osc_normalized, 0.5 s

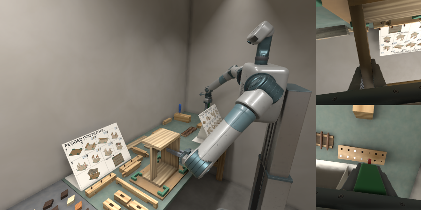R 311 -831 145, 1 0 -100, -34 -94 0, 42. L 534 26 150, 94 -35 1, 35 94 0, 18. Base. Camera 305 1106 823, 27 -91 -31, -96 -28 1

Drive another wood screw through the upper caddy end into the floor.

[-0.015, 0.009, -0.012, 0.000, 0.000, 0.000, 0.51, 0.000, 0.000, 0.000, 0.000, 0.000, 0.000, 1.00, 0.000, 0.000, 0.000]
